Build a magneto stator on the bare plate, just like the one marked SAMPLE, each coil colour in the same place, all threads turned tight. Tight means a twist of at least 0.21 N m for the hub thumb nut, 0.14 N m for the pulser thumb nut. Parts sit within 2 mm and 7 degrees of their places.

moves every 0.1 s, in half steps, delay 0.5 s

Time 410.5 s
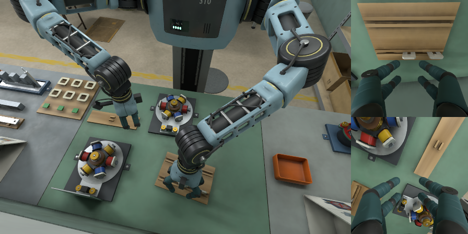C559 R460634330500600501474499597036t519474631i519527631m481526631r481474631e405557377 L505646274492597477594500466036t518526631i519474631m481474631r481526631e570569328

L502504502t500491498i500515496m500514497r500486497
Lt500496500i500501500m500504500r500496500
Lt500501501m500503501r500497501
Lt501500500i500501500m500499501r500500501
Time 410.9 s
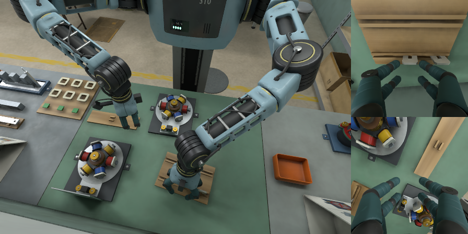C559 R460634330500600501474499597036t519474631i519527631m481526631r481474631e405557377 L505651274491597477594500466036t518526631i519474631m481474631r481526631e569571328

Lt500491497i500516495m500512496r500488496
Lt500481493i500529488m500525488r500475488
Lt500477490i500535482m500530483r500471483
L501484506500502500500m500520488r500480489
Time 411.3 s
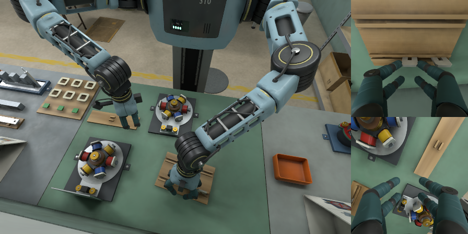C559 R460634330500600501474499597036t519474631i519527631m481526631r481474631e405557377 L505652274491597477594500466028t518522631i519478631m481483630r481517630e569572328

L500458510500506500500t500477491i500535482m500519489r500481490
L495432536500524500500
L487420574500550500500r500481489e545444501
L480424612500578502500e556444503
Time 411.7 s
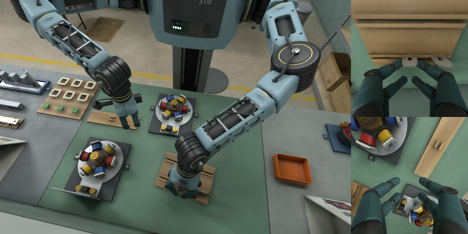C559 R460634330500600501474499597036t519474631i519527631m481526631r481474631e405557377 L505652274491597477594500466026t519522630i519479631m481493627r481508627e569572328

L475436636500594502500
L473450648502604502500
L475460654502608500500
L475468658504610499500e521490504
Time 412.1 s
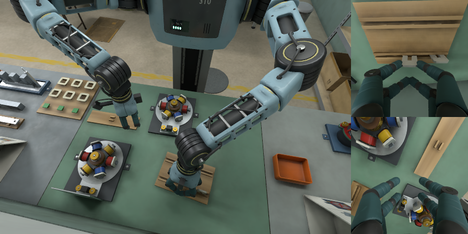C559 R460634330500600501474499597036t519474631i519527631m481526631r481474631e405557377 L504647275490597477593500462025t519521630i519479631m481495626r481505626e571569328

L478474660502610500500e509492502
L478480662504610499500e498494500
L482486661504610499500
L484490661504610499500
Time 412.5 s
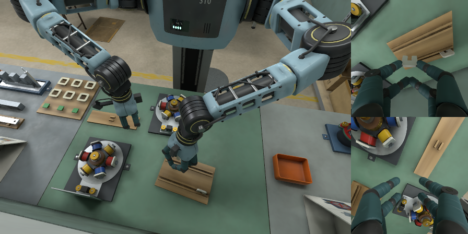C559 R460634330500600501474499597036t519474631i519527631m481526631r481474631e405557377 L500635298479597485559501419025t519521630i519479631m481495626r481505626e582560329

L484494662504612499500
L486502662504612499500e444512495
L488508660504612499500e434516495
L491520653502606500500e420518500
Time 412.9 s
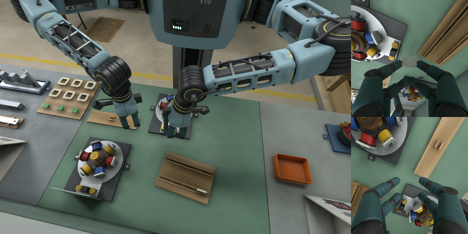C559 R460634330500600501474499597036t519474631i519527631m481526631r481474631e405557377 L496631321475597498509501400025t519521630i519479631m481495626r481505626e583559329

L492534640502598500500e415526503
L497544613502580500500
L499550576502554500500
L502544540502528502500
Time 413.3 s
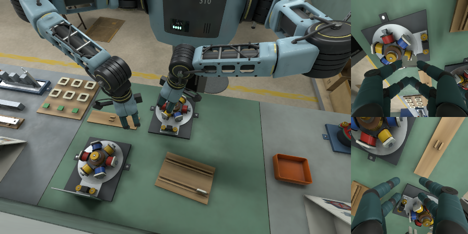C559 R461634330500600501474499597036t519474631i519527631m481526631r481474631e405557377 L493630350482597515443502418025t519521630i519479631m481495626r481505626e575560328

hold
L503512505
hold
L500500502500500500500
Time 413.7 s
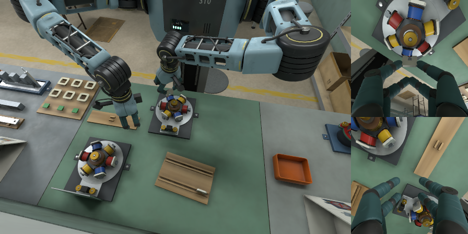C559 R460634330500600501474499597036t519474631i519527631m481526631r481474631e405557377 L492636372493597523409503459025t519521630i519479631m481495626r481505626e562564329

hold
Li501536481
hold
L504504501
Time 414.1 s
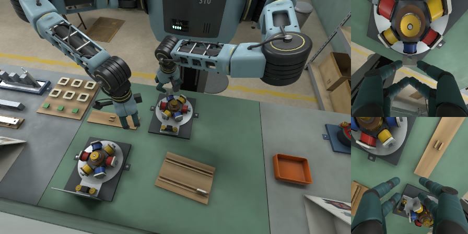C559 R460634330500600501474499597036t519474631i519527631m481526631r481474631e405557377 L492640375494597524406503466025t519521630i519479631m481495626r481505626e561567329

L504508501498502502500
L504512499
L504512497
L505512495
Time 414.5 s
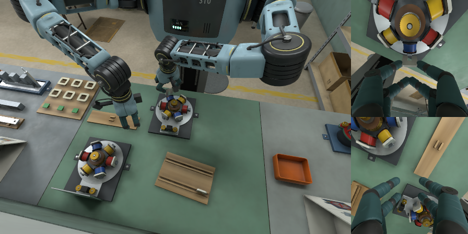C559 R460634330500600501474499597036t519474631i519527631m481526631r481474631e405557377 L492641376495597524406503466025t519521630i519479631m481495626r481505626e560567329

L505512495
L504518499
L502522502
L501524504
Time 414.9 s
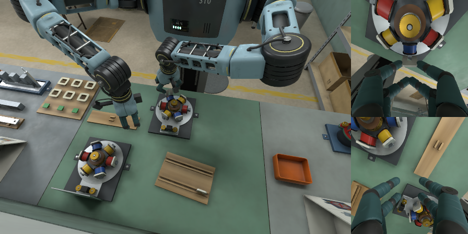C559 R460634330500600501474499597036t519474631i519527631m481526631r481474631e405557377 L492642375494597524406502467025t519521630i519479631m481495626r481505626e561568329

L500522502
L502516502
hold
L502504502
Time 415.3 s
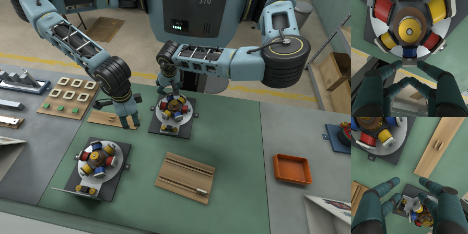C559 R460634330500600501474499597036t519474631i519527631m481526631r481474631e405557377 L492645375494597524406502467025t519521630i519479631m481495626r481505626e561569329

hold
hold
hold
Lt500488497i501519493m500510495r500490495
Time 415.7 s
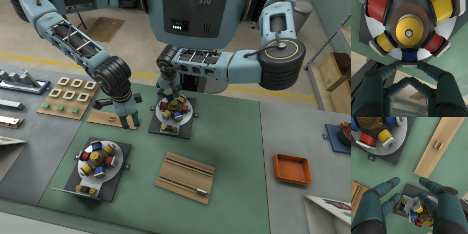C559 R460634330500600501474499597036t519474631i519527631m481526631r481474631e405557377 L492648375494597524406502467025t519521630i519479631m481495626r481505626e560571329

Lt501500500i500499500m500501500r500501500
Lt500502500i500498500m500498500r500502500
Lt500504500i500496500m500496500r500504500
Lt500506500i500495500m500487502r500512502
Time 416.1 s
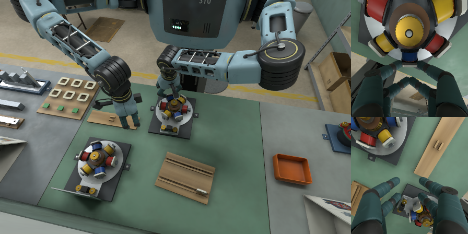C559 R460634330500600501474499597036t519474631i519527631m481526631r481474631e405557377 L492648375494597524406502467025t519521630i519479631m481495626r481505626e560571329

Lt500506500i500495500m500485503r500515503
Lt500501500i500499500m500486503r500514503
Lm500491502r500509502
L503484495500496500500m500494501r500506501
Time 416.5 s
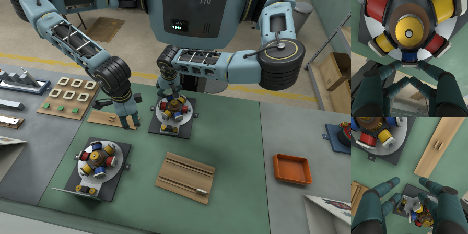C559 R460634330500600501474499597036t519474631i519527631m481526631r481474631e405557377 L492648375494597524406502467031t519524630i519476631m481492627r481508627e560571329

L505458487500490500500
L510436457500470500500e545458493
L518430419500444500500
L527438382500418500500
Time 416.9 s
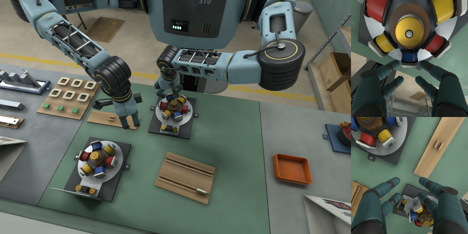C559 R460634330500600501474499597036t519474631i519527631m481526631r481474631e405557377 L492648375494597524406502467038t519527631i519473631m481477630r481523630e560571329

L533452361500404500500
L534464348498396500500e599474506
L535474344498394500500e586478511
L539482343498392500500e568484513
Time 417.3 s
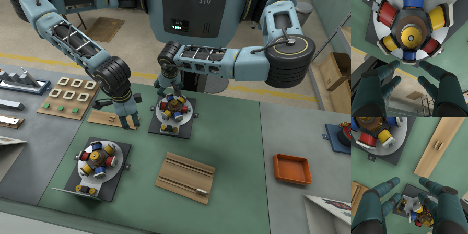C559 R460634330500600501474499597036t519474631i519527631m481526631r481474631e405557377 L493640369491597523411502454037t519527631i519473631m481474631r481526631e566566328

L541486341498392500500e558488513
L543492342498394500500e541492510
L545496340498394498500e526494507
L545502342498392498500e513498503
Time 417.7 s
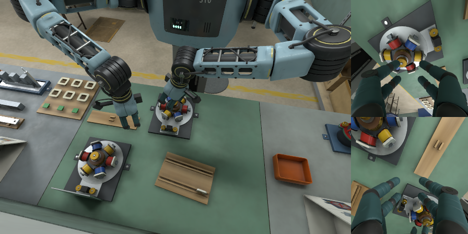C559 R461634330500600501474499597036t519474631i519527631m481526631r481474631e405557377 L498633344480597514450502413037t519527631i519473631m481474631r481526631e583561329

L547508341498392498500e496500499
L549514343498392498500e483502495
L551520342496394499500
L551530351496398499500
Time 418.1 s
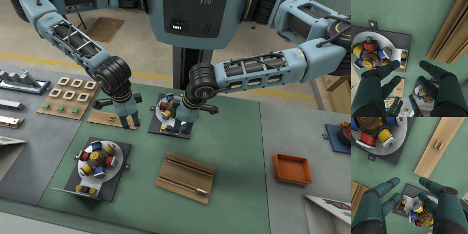C559 R461634330500600501474499597036t519474631i519527631m481526631r481474631e405557377 L505632317475597500509502400037t519527631i519473631m481474631r481526631e592560331

L549542361496404499500
L539552392498422498500
L526556429498448498500
L513548465498472498500
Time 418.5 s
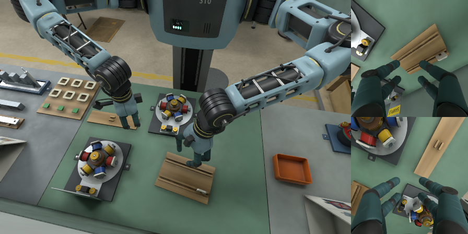C559 R461634330500600501474499597036t519474631i519527631m481526631r481474631e405557377 L512633294480597487559502419037t519527631i519473631m481474631r481526631e592560331

L503530487
hold
hold
hold
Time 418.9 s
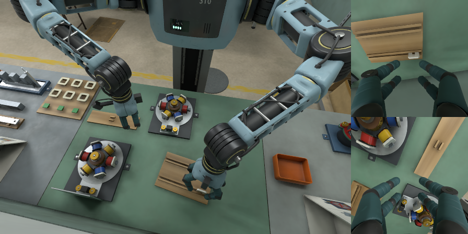C559 R461634330500600501474499597036t519474631i519527631m481526631r481474631e405557377 L520640272489597479591501459037t519527631i519473631m481474631r481526631e585564329

hold
hold
L500512502
L500524502498500500500
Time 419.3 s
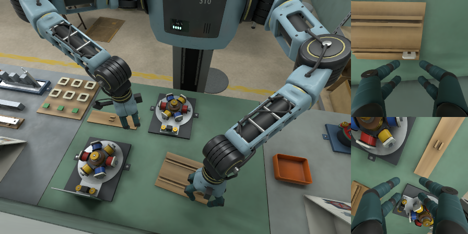C559 R460634330500600501474499597036t519474631i519527631m481526631r481474631e405557377 L521645268492597477594500467037t519527631i519473631m481474631r481526631e581568328

L500532502
L500532502e485512497
L500526502e487512498
L500516502t500495500i500506500m500505500r500495500e489510498
L500508502t500498500i500503499m500502500r500498500e494510499
Lt500492498i500514496m500514496r500486496e494502499
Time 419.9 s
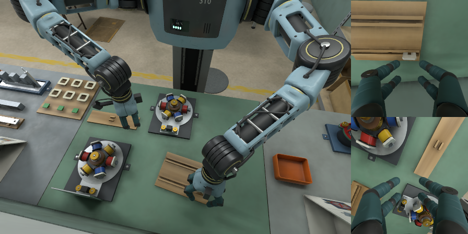C559 R460634330500600501474499597036t519474631i519527631m481526631r481474631e405557377 L520647269492597477594500467037t519527631i519473631m481474631r481526631e581569328

L503502504t500496500i500505500m500504500r500496500
Lt500502501i500498501m500503501r500498501
Lt500502501m500500502r500500502
L500500502m500502501r500498501
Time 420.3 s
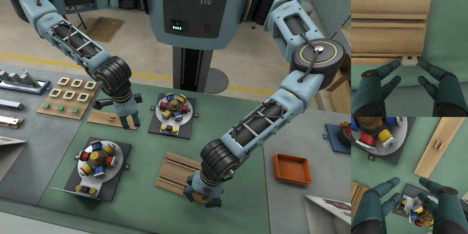C559 R460634330500600501474499597036t519474631i519527631m481526631r481474631e405557378 L520652268492597476594500467032t519524631i519476631m481476631r481524631e580571328

Lt500491497i500513496m500510496r500490496
Lt500482494i500527490m500523490r500478490
L501488504t500498500i500503500m500502500r500498500
L502468508500496500500t500491497i500516494m500508497r500492497
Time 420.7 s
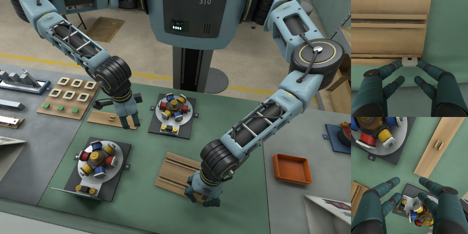C559 R460634330500600501474499597036t519474631i519527631m481526631r481474631e405557377 L520652269492597476594500467031t519524631i519477631m481482630r481519630e580570328

L501450526500486500500t500482493i500528487m500516491r500483491
L502442559500464500500t500477491i500534483m500523486r500477486
L501446594500444500500t500477491i500534483r500478487
L500452620500428500500t500478491
